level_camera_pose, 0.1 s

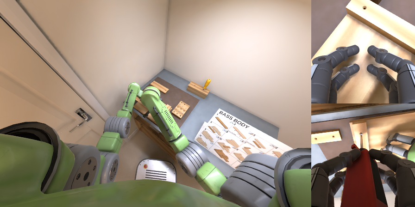R 17 612 343, 15 96 24, -72 -6 69, 11, tips 20 -11 144, 18 16 145, -18 26 146, -18 -22 145. L -6 742 463, 56 82 -5, -9 1 -100, 12, tips 18 14 146, 18 -14 146, -18 -14 147, -18 15 147. Base. Camera 795, 0 83 55, 100 0 0
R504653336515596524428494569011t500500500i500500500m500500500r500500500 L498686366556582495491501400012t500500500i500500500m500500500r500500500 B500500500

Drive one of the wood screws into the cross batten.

R505657335517596520429498570000t499525485i500460474m500455476r500544474 L498688365556582495491500400012m500496501r500499500
